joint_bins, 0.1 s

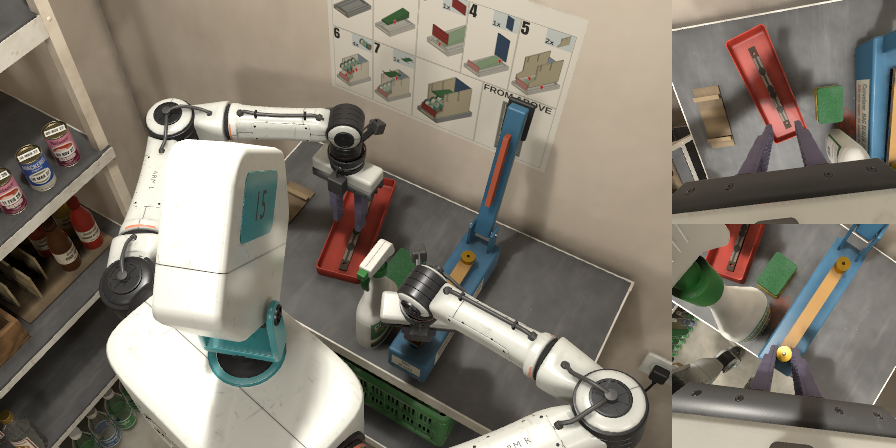R joints 104 32 -101 125 85 -73 60, 384 -55 108, 22 14 -97, 57 -82 1, 26. L joints 100 42 -95 95 98 -91 63, 485 202 130, 0 0 -100, 16 -99 0, 40. Torso joints 397. Camera -146 -395 1253, 43 43 -79, 67 -74 -4

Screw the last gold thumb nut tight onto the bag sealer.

127 130 129 127 130 129 113 72 128 128 128 128 128 128 128 80 128
